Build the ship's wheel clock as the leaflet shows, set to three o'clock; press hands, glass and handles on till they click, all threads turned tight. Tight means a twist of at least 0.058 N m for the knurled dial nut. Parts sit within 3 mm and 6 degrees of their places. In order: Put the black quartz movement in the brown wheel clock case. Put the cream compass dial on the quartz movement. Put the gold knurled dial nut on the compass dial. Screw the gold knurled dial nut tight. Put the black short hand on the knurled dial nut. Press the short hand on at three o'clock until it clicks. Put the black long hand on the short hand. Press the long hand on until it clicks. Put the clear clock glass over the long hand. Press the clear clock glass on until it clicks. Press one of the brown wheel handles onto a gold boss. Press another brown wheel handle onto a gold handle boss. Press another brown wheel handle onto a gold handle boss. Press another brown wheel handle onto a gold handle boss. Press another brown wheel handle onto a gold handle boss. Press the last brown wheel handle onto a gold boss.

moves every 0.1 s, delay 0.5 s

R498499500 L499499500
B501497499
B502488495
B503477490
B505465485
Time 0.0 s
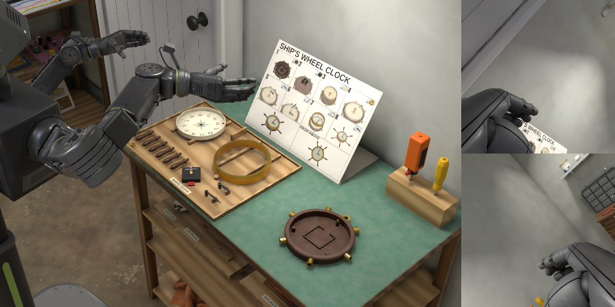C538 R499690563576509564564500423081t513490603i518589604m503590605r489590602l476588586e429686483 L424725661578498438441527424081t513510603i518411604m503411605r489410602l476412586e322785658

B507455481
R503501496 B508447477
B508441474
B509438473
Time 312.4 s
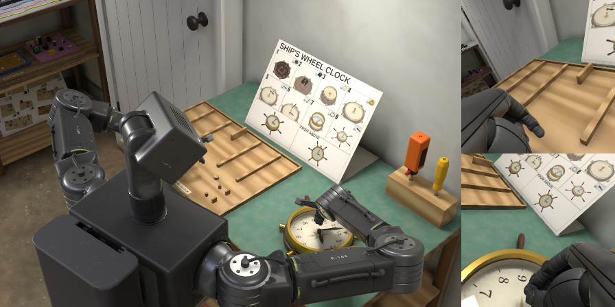C538 R552796549481598507534500594000t514541603i520546605m505537602r491537547l482535543e575731455 L472794616537592514524506403013t513478604i513443606m505464563r492466556l482467550e393725575

L471511510500485500500e498502499
L482506506500490500500
hold
hold
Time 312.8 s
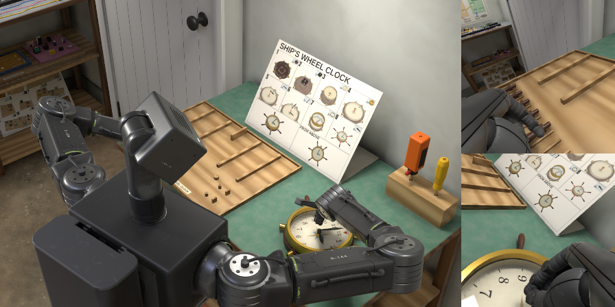C538 R552796549481598507534500594000t514541603i520546605m505537602r491537547l482535543e575731455 L454797623540588524550500414013t513478604i513443606m505464563r492466556l482467550e383727571

L499500499
hold
hold
L498505502
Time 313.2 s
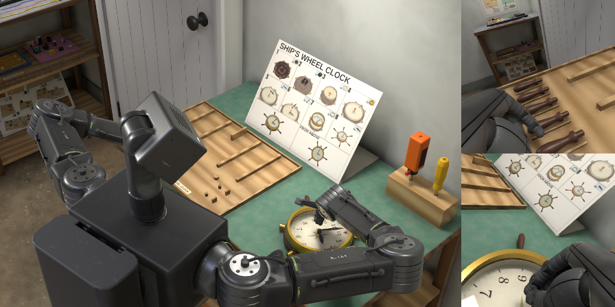C538 R552796549481598507534500594000t514541603i520546605m505537602r491537547l482535543e575731455 L445800626537588530564500423013t513478604i513443606m505464563r492466556l482467550e381728570

L496510504
L496514504
L497514503
L498512501
L499510500
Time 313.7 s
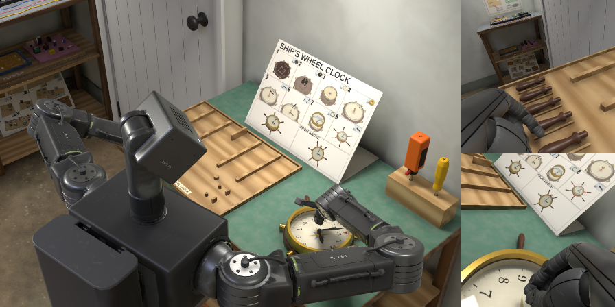C538 R552796549481598507534500594000t514541603i520546605m505537602r491537547l482535543e575731455 L445800626536588530565500424013t513478604i513443606m505464563r492466556l482467550e382728570

hold
L500503500
hold
Lt500498500i500504499
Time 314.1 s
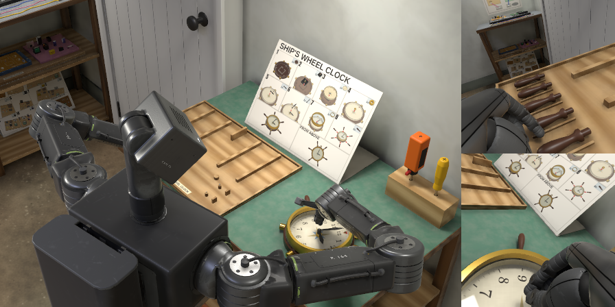C538 R552796549481598507534500594000t514541603i520546605m505537602r491537547l482535543e575731455 L444804628536588530565500424013t513478604i513443606m505464563r492466556l482467550e382729570

Lt500495500i500507499
Li500506500
Lt500496500i500504500
Lt500496500i501504500
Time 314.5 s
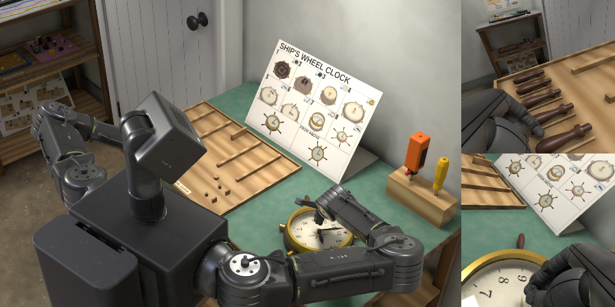C538 R552796549481598507534500594000t514541603i520546605m505537602r491537547l482535543e575731455 L444806628536588530565500424013t513478604i513443606m505464563r492466556l482467550e383730571

Li500501500
Lt499498499i500503499
Lt500494498i501507498m500500498r500500498l500500499
L499500499t500493498i501508498m500500497l501500498
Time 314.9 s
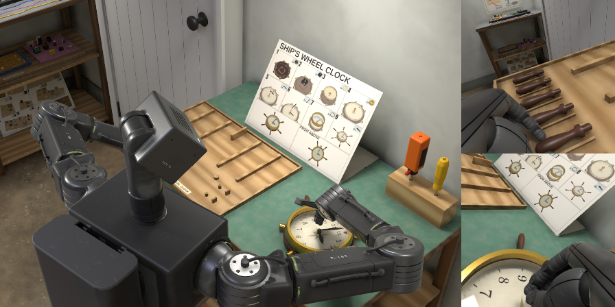C538 R552796549481598507534500594000t514541603i520546605m505537602r491537547l482535543e575731455 L444806628536588530565500424006t513475604i513448605m505464563r492466556l482467550e383730571

L497500496r500500497
L494500494t500495499i501505499m500500497l501500498
L491500492t500496499i501504499m500500497r500500498l500500498
L490500492t500497499i500503499m500500498
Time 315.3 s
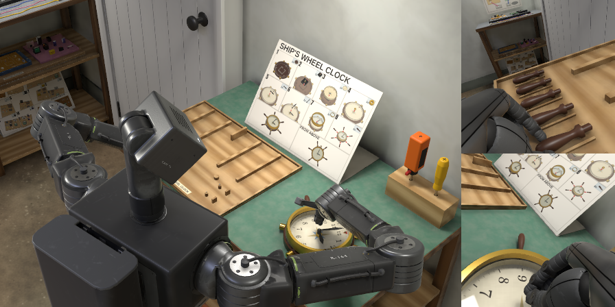C538 R552796549481598507534500594000t514541603i520546605m505537602r491537547l482535543e575731455 L444806628536588530565500424005t513474604i513450605m505464563r492466556l482467550e383730571

L492501494t500499500i500501500m500500501r500500501l500500501
Lt501500500i499499500
L498503498t500501500i500499500m500500502r500500501
L499504499t500502500i500498500
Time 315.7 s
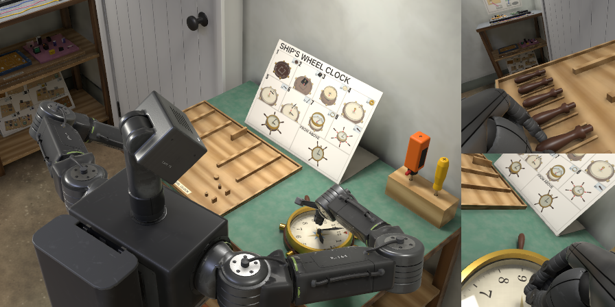C538 R552796549481598507534500594000t514541603i520546605m505537602r491537547l482535543e575731455 L443806627536588530565500424004t513474604i514451606m505464559r492466553l483467548e382730570

Lt500503500i500497500
Lt499504500i499495500
Lt499504500
Lt498498500i499501500m500500502r500500502l500500502
